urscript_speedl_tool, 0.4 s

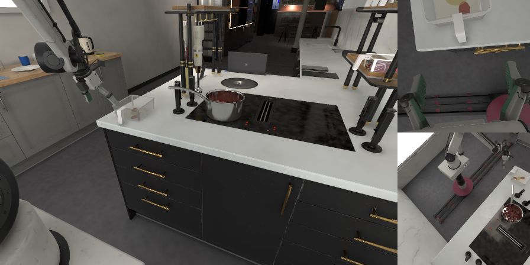R -436 353 845, 12 93 35, 95 0 -32, 126. Camera 506, 0 52 85, 100 1 0

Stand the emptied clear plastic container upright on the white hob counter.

halt
